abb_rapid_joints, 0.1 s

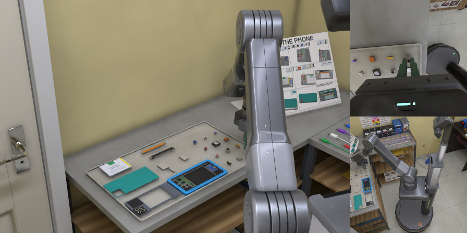R joints 16 55 73 0 52 -128, 595 -224 38, 0 0 -100, -93 -37 0, 8. Torso joints 503. Base. Camera -556 429 866, 83 -28 -48, -32 -95 1
MoveAbsJ [16.2,54.6,73.4,-0.1,52.0,-128.0], vmax, fine, tool0;
g_MoveTo 8.4;
Set_torso [503.2];
Set_base [0.0,0.0,0.0];

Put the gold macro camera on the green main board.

MoveAbsJ [13.2,51.8,78.3,-0.1,50.0,-124.9], vmax, fine, tool0;
Set_base [-0.1,0.0,0.0];
